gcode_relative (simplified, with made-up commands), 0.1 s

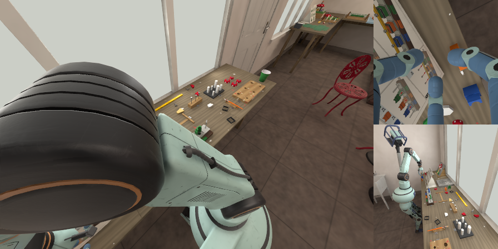R 240 416 176, 1 -1 -100, -52 86 -1, 31, tips 0 -24 147, 20 12 147, -20 11 147. Base. Camera 24 155 725, 44 -45 -78, -72 -70 0

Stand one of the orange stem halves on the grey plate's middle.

G91 G1 X-0.1 Y10.8 Z-5.9 A0.0 B0.0 C-0.3 S30.6
